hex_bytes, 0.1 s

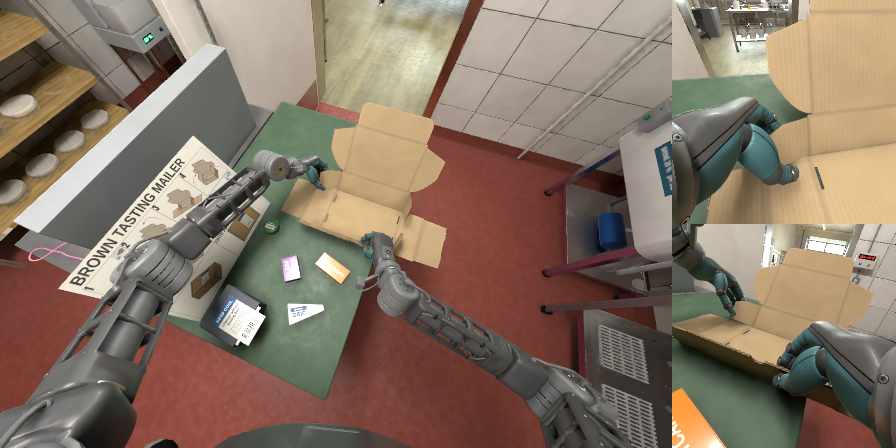R 88 665 226, -33 87 35, 27 -27 92, 0, tips 18 40 124, 23 52 124, 5 53 124, -12 53 120. L -40 655 456, 50 85 -17, -25 -5 -97, 40, tips 15 -19 125, 20 -75 126, 4 -74 126, -12 -75 122. Base. Head 5 66. Camera 1567, 0 91 41, 100 0 0

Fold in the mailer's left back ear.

800800800800800800FFF7E68017FA80080080080080080080080080089E82481D8087D18DB963800800800800800800800800800800800800800800800800800
